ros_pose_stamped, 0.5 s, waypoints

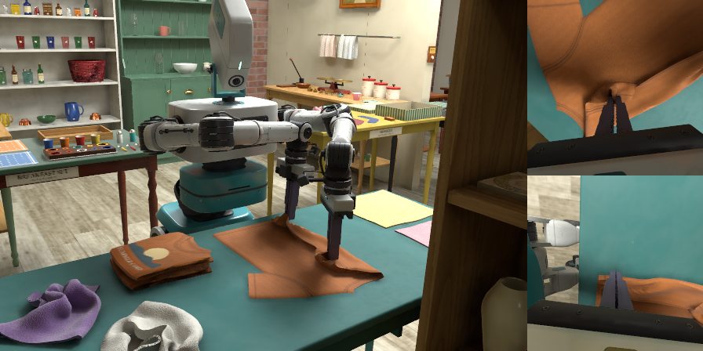R 308 74 809, 0 -9 -100, 100 -2 0, 2. L 575 6 808, 0 0 -100, -89 45 0, 6. Base. Camera 1392 -785 1350, -78 55 -29, 57 82 2
right_pose: {position: {x: 0.3084, y: 0.0738, z: 0.8090}, orientation: {x: 0.712, y: 0.701, z: -0.030, w: 0.032}}
right_gripper: {position: 0.0018}
left_pose: {position: {x: 0.5748, y: 0.0065, z: 0.8079}, orientation: {x: -0.523, y: 0.852, z: 0.002, w: 0.001}}
left_gripper: {position: 0.0057}
base: {forward: 0.0000, left: 0.0000, turn_left: 0.000}

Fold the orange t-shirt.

right_pose: {position: {x: 0.3029, y: 0.0774, z: 0.8170}, orientation: {x: 0.712, y: 0.701, z: -0.023, w: 0.027}}
left_pose: {position: {x: 0.5761, y: 0.0154, z: 0.8259}, orientation: {x: -0.542, y: 0.840, z: 0.002, w: 0.001}}
left_gripper: {position: 0.0027}
base: {forward: -0.0001, left: 0.0001, turn_left: 0.000}
